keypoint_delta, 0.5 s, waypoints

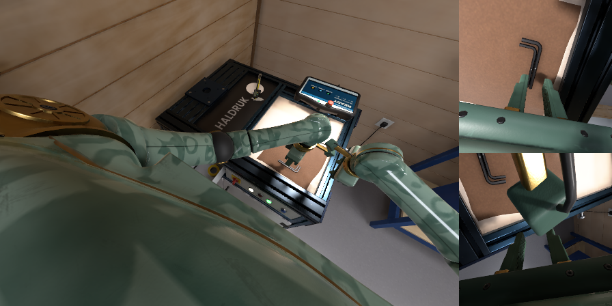R 380 497 224, 24 91 35, 53 -42 74, 33. L 249 559 285, 0 100 1, -63 0 -78, 24. Base. Head 34 60. Camera 1519, 0 87 50, 100 0 0

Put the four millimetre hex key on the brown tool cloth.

R500500500 L322491511496500503502501497 B500500500
